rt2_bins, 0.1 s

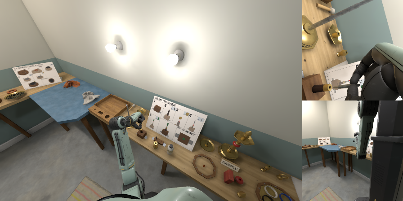R 455 -365 145, -35 -37 -86, 61 -79 9, 0, tips 22 44 128, 25 64 131, 8 54 76, -14 52 67. Base. Head -48 40. Camera 87 -63 784, 51 -57 -64, -74 -67 0

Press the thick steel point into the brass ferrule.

0 128 128 128 128 128 128 254 128 128 128 128 128 128 128 128 128 128 128 128 128 128 128 128 128
